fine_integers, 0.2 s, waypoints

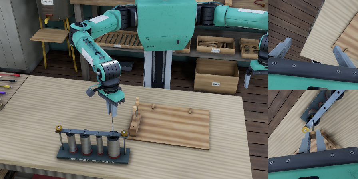R 756 -321 1043, 0 0 -100, -76 -65 0, 15. L 623 356 1048, 0 0 -100, 0 -100 0, 110. Camera 1808 -307 1923, -81 6 -59, 8 100 -1
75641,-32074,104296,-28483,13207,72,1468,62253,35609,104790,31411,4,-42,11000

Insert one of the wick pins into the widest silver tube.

75649,-32026,101268,-28332,13221,136,24,62253,35601,104793,31407,-18,-40,11000
